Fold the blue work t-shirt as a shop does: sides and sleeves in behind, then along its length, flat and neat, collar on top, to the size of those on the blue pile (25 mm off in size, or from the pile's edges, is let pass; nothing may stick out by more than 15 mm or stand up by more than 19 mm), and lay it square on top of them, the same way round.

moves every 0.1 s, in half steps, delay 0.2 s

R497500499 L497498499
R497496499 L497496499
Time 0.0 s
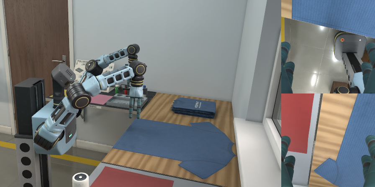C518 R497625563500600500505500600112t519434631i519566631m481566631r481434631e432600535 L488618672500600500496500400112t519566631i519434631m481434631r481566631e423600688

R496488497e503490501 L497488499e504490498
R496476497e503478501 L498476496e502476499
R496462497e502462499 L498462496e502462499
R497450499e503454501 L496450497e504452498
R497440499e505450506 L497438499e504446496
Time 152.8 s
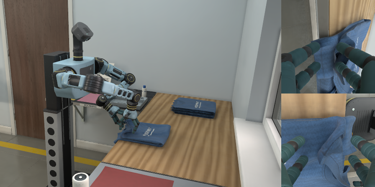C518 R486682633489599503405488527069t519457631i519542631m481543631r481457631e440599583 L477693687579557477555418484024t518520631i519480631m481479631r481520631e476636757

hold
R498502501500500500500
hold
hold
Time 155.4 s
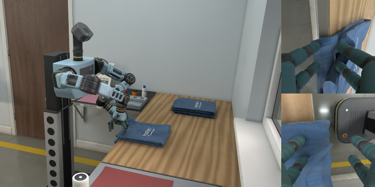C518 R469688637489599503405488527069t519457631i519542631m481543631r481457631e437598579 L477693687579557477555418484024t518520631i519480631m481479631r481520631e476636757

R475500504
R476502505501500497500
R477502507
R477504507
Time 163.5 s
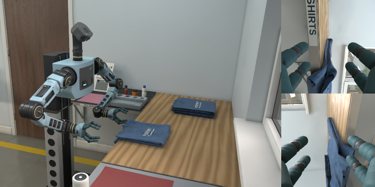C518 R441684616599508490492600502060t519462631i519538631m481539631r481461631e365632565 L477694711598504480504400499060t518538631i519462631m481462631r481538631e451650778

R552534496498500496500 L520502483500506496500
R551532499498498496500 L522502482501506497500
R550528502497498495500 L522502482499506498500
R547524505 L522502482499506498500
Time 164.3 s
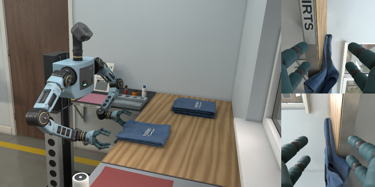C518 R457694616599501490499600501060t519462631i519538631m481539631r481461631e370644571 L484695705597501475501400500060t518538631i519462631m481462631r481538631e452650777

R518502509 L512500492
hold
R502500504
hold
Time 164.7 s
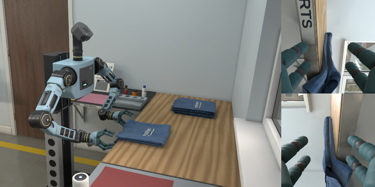C518 R462695617600499491501600500060t519462631i519538631m481539631r481461631e372648573 L487695703596500472500400500060t518538631i519462631m481462631r481538631e453650776

hold
R501500502500504500500t500499500i500502500m500501500r500499500 L497502499t500502500i500498500m500498500r500502500
R502502504500508500500t500497500i500504500m500503500r500497500 L498502496t500504500i500496500m500496500r500504500
R503502505500512500500 L498504496
R501504506500512500500t500496500i500504500m500504500r500496500 L498502496t500504500i500496500m500496500r500504500
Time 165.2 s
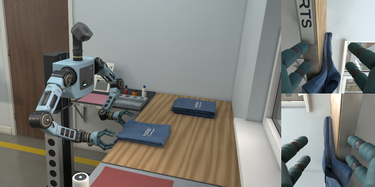C518 R463695617600499491501600500060t519461631i519538631m481539631r481461631e373649574 L487695702596500472500400500060t518538631i519462631m481462631r481538631e453650776

R501504506500512500500 L498504496m500497500
R503504505500512500500t500496500i500504500m500504500r500496500 L498502496t500503500i500496500m500496500r500504500
R503502505500512500500i500503500 L500504496
R503502505500512500500 L500502496
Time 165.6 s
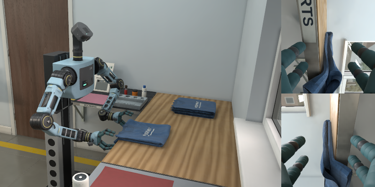C518 R463696618599500483500600500069t519457631i519543631m481543631r481457631e373652576 L487696702596500472500400500069t518543631i519457631m481457631r481543631e453651775

R502500508 L499502494
R503500510 L495500491
R504498516 L494500483
R505498524 L491498473
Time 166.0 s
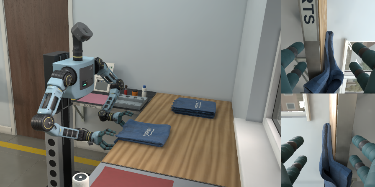C518 R464696619597500477500600500074t519455631i519545631m481545631r481455631e373655580 L487697701596500472500400500073t518545631i519455631m481455631r481545631e453651775

R506498530 L490498467
R508498534 L488498463
R509498536 L487498462
R507498537 L487498462
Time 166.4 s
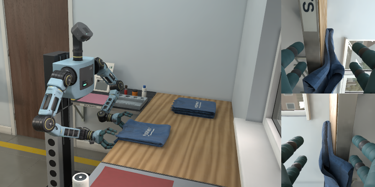C518 R465696623597500477500600500074t519455631i519545631m481545631r481455631e374657582 L486697696596500472500400500073t518545631i519455631m481455631r481545631e453653772

R507498537 L487498462e504516469
R507498537 L487498462
R508498534 L487498462
R507498532 L487498466
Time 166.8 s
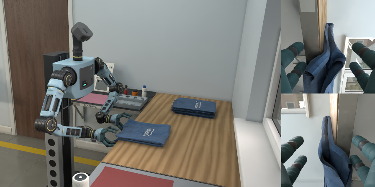C518 R467696629597500477500600500074t519455631i519545631m481545631r481455631e375660586 L484696690596500473500400500073t518545631i519455631m481455631r481545631e453657767

R505498524 L489498474
R505498518t500501500i500499500m500499500 L491498482i500501500m500501500r500499500
R500496509500498500500t500505500i500493500m500494500r500506500 L495496491t500496500i500507500m500507500r500494500
R498494505500494500500t500504500i500497500m500497500r500503500 L498494496t500497500i500503500m500503500r500497500
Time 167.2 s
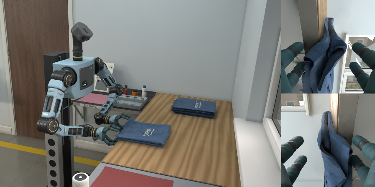C518 R468696634597500477500600500074t519455631i519545631m481545631r481455631e376663589 L482696684596500473500400500073t518545631i519455631m481455631r481545631e453659762

R496492502500492500500t500506500i500491500m500491500r500509500 L499490498t500494500i500510500m500510500r500490500
R497490499500492500500t500502500i500498500m500498500r500502500 L498490501t500497500i500502500m500502500r500498500
R497490499500492500500t500505500i500493500m500494500r500506500 L498490501t500495499i500508499m500508499r500493499
R497490499500492500500t500501500i500499500m500499500r500501500 L498492501t501500500i500500499m500501500r500500499
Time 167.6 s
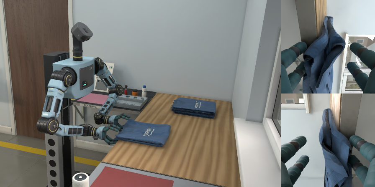C518 R469695635598500480500600500063t519460631i519539631m481539631r481460631e376663589 L482695683596500472500400500063t518540631i519461631m481461631r481539631e453659761

R497490499500492500500t500504499i500494499m500493499r500506499 L498492501t500499500m500499500
R497492499500492500500t500501500i500499500m500499500r500501500 L498490501t500499500i500501500m500501500r500499500
R498492501500492500500t500505500i500493499m500494499r500506499 L498490501t500497500i500501500m500501500r500499500
R497490499499492498500t500501500i500499500m500499500r500501500 L498490501t500496500i500503501m500503500r500497501
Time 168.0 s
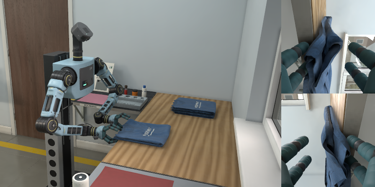C518 R468694634599500484500600500055t519463631i519535631m481535631r481464631e376661586 L482694683596500472500400500059t519538631i519463631m481463631r481537631e453659762

R497490499499492498500t500504500i500494500m500493500r500507500 L498492501t500495500i500507500m500507500r500492500
R497492499500492500500t500500501i500502500m500501500r500499500 L498492501t500499500i500501500m500501500r500499500
R498494501 L500494500t500499500r500499500
R498496501t500499500 Lt500501500i500498500m500499500r500502500
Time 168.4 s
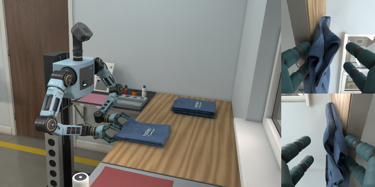C518 R468692634599500489500600500048t519467631i519531631m481532631r481468631e376659584 L482693683596500472500400500050t519534631i519467631m481467631r481533631e453659762

hold
L498498501
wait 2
R502496499504500507500 L500496500502500508500
R504494498506500517500 L504492500505502518500
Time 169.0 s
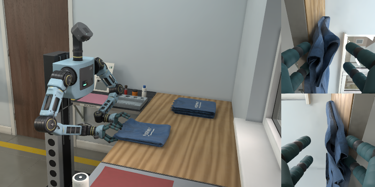C518 R468692634600500491500600500052t519466631i519534631m481534631r481466631e376658583 L482692683596500472500400500052t519534631i519466631m481466631r481534631e453659763

R506490499507500523500 L508490498505500524500
R506490499506500526500 L510490497506500526500
R508490498507500528500 L510490497507500528500
R508492498507500528500 L508490498509500527500
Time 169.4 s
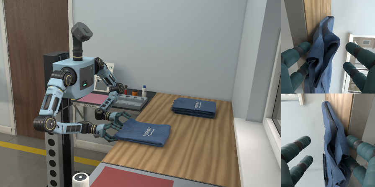C518 R469691634599508491492600503052t519466631i519534631m481534631r481466631e375657581 L483691683596508472508400498052t519534631i519466631m481466631r481534631e454657764

R508492498507500528500 L508492498509500527500e516482510
R506492499507500528500 L508492498507500528500
R506490499509500527500e516486483 L510492497507500528500
R506492499508498525500t500501500i500499500m500499500r500501500 L508492498506500526500t500499500i500501500m500501500r500499500
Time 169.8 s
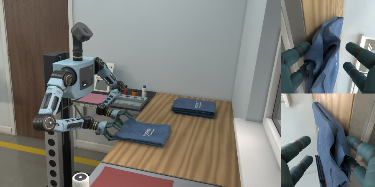C518 R471690634596526491475596508052t519466631i519534631m481534631r481466631e375655579 L485690682593527473526404492052t519534631i519466631m481466631r481534631e456655767

R504496500505498518500t500504500i500494500m500493500r500507500 L505496497505500518500t500496499i500507499m500507499r500493499
R500500500i500497500m500496500r500504500 L500500500t500496500i500504500m500503500r500496500
Rt500506499i500491499m500491499r500509499 Lt500494499i500509499m500509499r500491499
R496502500t500503500i500498500m500498500r500502500 L496502502t500497500i500502500m500502500r500498500
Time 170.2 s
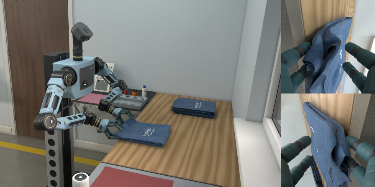C518 R472690633592539493462592511047t519468631i519532631m481532631r481469631e378653576 L486690682588540475539408489048t519532631i519469631m481469631r481531631e458652768

R496504502t500504499i500493499m500493499r500507499 L496504502t500496500i500507499m500507499r500493499
R496504502t500502501i500499501m500499501r500501501 Lt500498501i500501501m500501501r500500501
R496504502t500503499i500494499m500494499r500506499 L496504502t500495500i500508499m500508499r500492499
R496504502t500502501i500499501m500499501r500500501 L496504502t500490498i500516496m500516496r500484496
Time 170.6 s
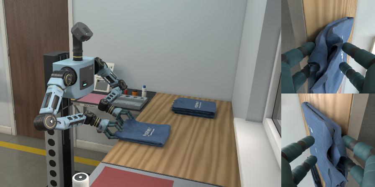C518 R471690633592539493461592511037t519473630i519526630m481526630r481474630e378653576 L486690682588541475539409489037t519528631i519474630m481474630r481526630e458652768

R496504502t500504499i500494499m500493499r500507499 L496504502t500485496i500522493m500523493r500478493
R496504502t500503501i500499501m500499501r500501501 L496504502i500517495m500517495
R496504502t500504500i500494499m500493499r500507499 L496504502t500494499i500507498m500508498r500492498
R496504502i500499501m500499501r500500501 L496504502i500501501m500504499r500496500
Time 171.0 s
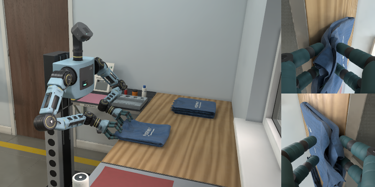C518 R471691634592539493461592511030t519476630i519523630m481522631r481478631e378653577 L486691682588541475539409489010t519516628i519490627m481488628r481511627e458652768

Rt500503499i500494499m500493499r500506499 L496504500t500501501i500498502m500501500r500500501
R496502500t500502500i500499500m500499500r500500501 L496504500t500503502i500494503m500497502r500504503
R496504500t500505499i500493498m500493498r500507498 Lt500504502i500492503m500493502r500507503
R496504500t500510497i500486495m500486495r500514495 L496502502i500496502m500496502r500504502
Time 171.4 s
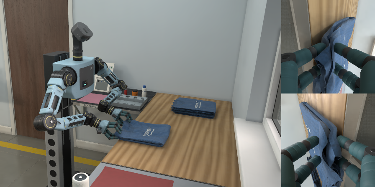C518 R471692634592539493461592511023t519480630i519519630m481518631r481482631e377653577 L485692682588541475539409489010t519515629i519489628m481487629r481512628e458653768

R496504502t500515494i500478490m500477489r500523489 L496502502t500498499i500504499m500503499r500497499
R496504502t500515494i500478490m500477489r500523489 L496504502t500494498i500511497m500511497r500489497
R495504503i500484493m500481491r500519491 L496504502t500489496i500518493m500519493r500482493
Rt500512495i500483491m500479489r500520489 L496504502t500484494i500524488m500524488r500476488
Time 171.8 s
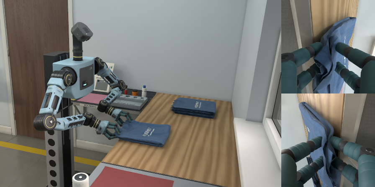C518 R470693634592539493461592511005t519488628i519509627m481510628r481490628e377653577 L485692682588541475539409489017t519518630i519485630m481483630r481516631e457653768

R496502502t500514494i500481490m500477488r500522488 L496504500t500484493i500524486m500525486r500475486
R496504502t500516493i500478488m500475485r500525486 L496504500t500483492i500525485m500527484r500474484
Rt500517492i500476486m500473484r500527484 L496504502t500483492i500526484m500529483r500472483
R496504500t500518491i500476485m500472483r500527483 L495504503t500482491i500527483m500530482
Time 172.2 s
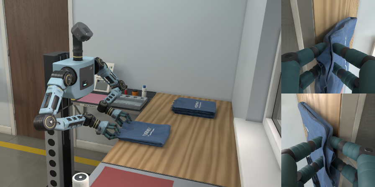C518 R470693634592539493461592511003t518488628i519508627m481510629r481491628e377653577 L484693682588541475539409489004t519512629i519492629m481489629r481509629e457653768

R496502500i500475484r500527483 Li500528482r500471482
R496504500m500471482 L496502502m500530481
R496504502 L496504502t500482491
R496504502
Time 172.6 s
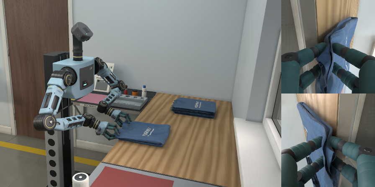C518 R470694634592539493461592511003t518488628i519507627m481510629r481491628e377653577 L484694683588541475539409489003t519512629i519492629m481489629r481509629e457653768

Rr500528483
R496500502
hold
hold
hold
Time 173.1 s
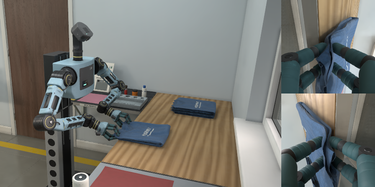C518 R469695634592539493461592511003t518488628i519507627m481510629r481491629e376654577 L484695683588541475539409489003t519512629i519492629m481489629r481509629e457653768

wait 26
R498498501
R500490500 L498492501
R500480500 L500482500
R504466498501500502500 L504468498501500502500
R507456496502500504500 L508456498502500504500
R513444495502502504500 L512446496503500505500
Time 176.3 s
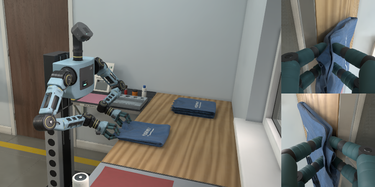C518 R469693634592540493461592511003t518488628i519507627m481510629r481492629e376653577 L484693683588541475539409489003t519512629i519492629m481489629r481509629e457653768

R518438495503502505500 L518438495
R524432495501500506500 L523434493501500506500
R528430493 L529430492
R534428492500500504500 L535426489501500506500
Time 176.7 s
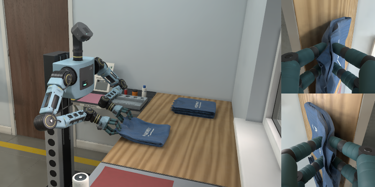C518 R472684633590542493459590513002t518489628i519507627m481510629r481492629e378652575 L486684682587544475542410488003t519512629i519492629m481489629r481509629e459651768

R539426489502500504500 L539424489e533470494
R545424486 L546424488
R549424486 L549424486
R551424485 L554426486
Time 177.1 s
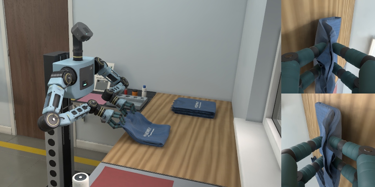C518 R478672631589545494456589513002t518489628i519507627m481510629r481492629e383650573 L493672680585547475545412487003t519511628i519492629m481489629r481509629e463647768

R555424485 L555424485
R557424485 L557426485
R559424484 L559426484
R561424483 L561428483
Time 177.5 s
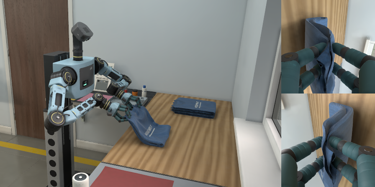C518 R487660629589545494456589513002t518489628i519507627m481510629r481492629e392649572 L502660677585547476545412487003t519511628i519492629m481489629r481509629e468642766

R561426483 L561426483
R561426483499500498500 L563426484
R563428482498500496500 L562426485498500496500
R563428482499500494500 L562428485499502494500
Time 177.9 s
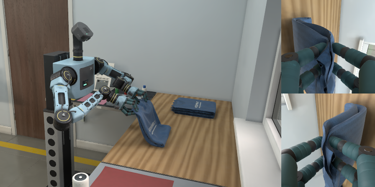C518 R498647626589545494456589513002t518489628i519507627m481510629r481492629e402646573 L513648674585547476545412487003t519511628i519492629m481489629r481509629e473637763

R562428485499500494500 L561428483498502492500
R561426483498500492500 L561428483
R559426484498500492500 L561426483496500493500
R556426483498500492500 L557428485
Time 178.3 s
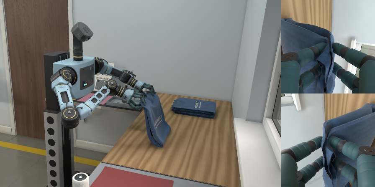C518 R509636622590543494458590513002t518489628i519507627m481510629r481492629e411643574 L524636671586544475543410487003t519511628i519492629m481489629r481509629e477632759

R554428484499500494500 L555426485498500492500
R549426486499500494500e546476515 L550426488498500492500
R546426488498500492500 L546428488498500492500
R539428489 L539430489
